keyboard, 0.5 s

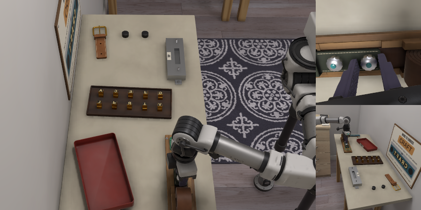R 101 1167 681, 0 100 1, 20 1 -98, 32. Camera 1990, 2 78 63, 100 -3 0

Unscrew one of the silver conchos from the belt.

> x11
